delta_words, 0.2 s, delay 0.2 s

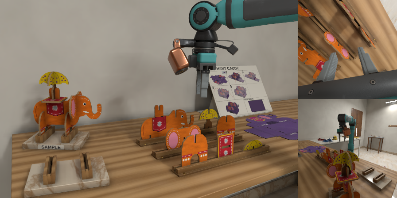R 168 127 753, 0 100 1, 2 1 -100, 44. Camera 348, 0 20 98, 100 -2 0

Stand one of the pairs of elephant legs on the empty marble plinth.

R left 20 down 60 near 62 ccw 21
